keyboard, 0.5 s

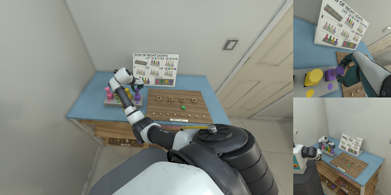R -74 529 539, -1 100 0, 63 0 77, 26, tips 15 27 124, 24 68 125, 6 67 125, -11 43 56, -22 42 51. Base. Head -32 49. Camera 680, 0 76 65, 100 0 0

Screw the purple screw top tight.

> a1 e22 z8 thumb -2 -23 5 index 2 16 3 middle 0 13 3
